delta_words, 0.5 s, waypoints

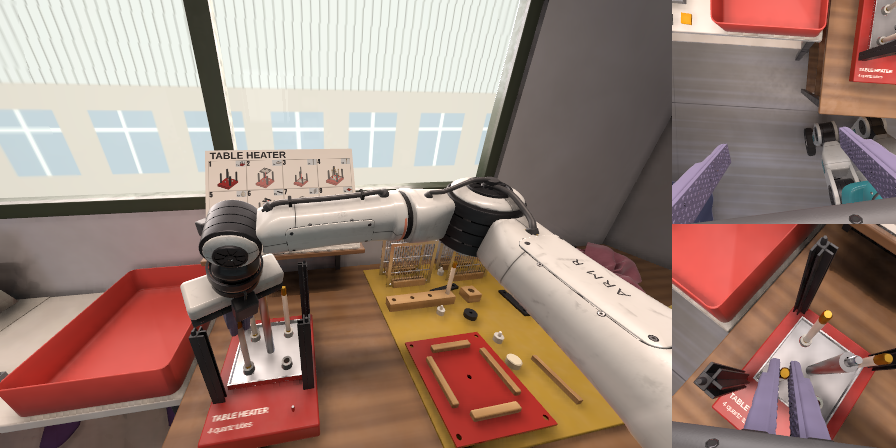R -185 349 314, -26 91 32, 78 1 62, 11. L -418 135 82, 0 100 0, 94 0 35, 128. Base. Head -21 24. Camera 530, 0 40 92, 100 0 0

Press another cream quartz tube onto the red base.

R down 15 tipaway 0 close 11 L right 0 B500500500
